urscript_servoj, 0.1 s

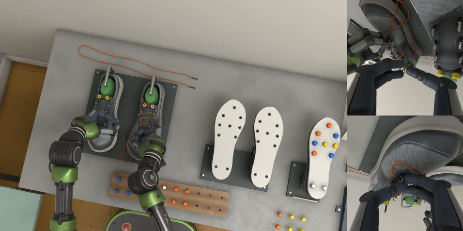R joints -36 8 85 -47 -54 -72, 590 80 83, 49 42 -77, -73 68 -10, 0, tips 0 -4 130, 12 6 132, -12 4 132. L joints 7 1 103 9 -57 -116, 606 177 143, 43 -65 -63, 63 71 -30, 4, tips 0 11 129, 12 -10 131, -12 -9 131. Torso joints 674. Base. Camera 489 -66 1452, 13 4 -99, 19 -98 -1
servoj([-0.6338, 0.1334, 1.4847, -0.8234, -0.9460, -1.2625]) # right
rq_move(255) # right
set_thumb([0.000, -0.004, 0.130]) # right
set_index([0.012, 0.006, 0.132]) # right
set_middle([-0.012, 0.004, 0.132]) # right
servoj([0.1262, 0.0200, 1.7913, 0.1532, -0.9963, -2.0172]) # left
rq_move(248) # left
set_thumb([0.000, 0.011, 0.129]) # left
set_index([0.012, -0.010, 0.131]) # left
set_middle([-0.012, -0.009, 0.131]) # left
set_torso([0.674])
set_base([0.000, 0.000, 0.0000])

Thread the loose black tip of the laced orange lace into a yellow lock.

servoj([-0.6334, 0.1319, 1.4807, -0.8242, -0.9463, -1.2571]) # right
set_thumb([0.000, 0.000, 0.127]) # right
set_index([0.012, -0.001, 0.129]) # right
set_middle([-0.012, -0.001, 0.129]) # right
set_thumb([0.000, 0.012, 0.129]) # left
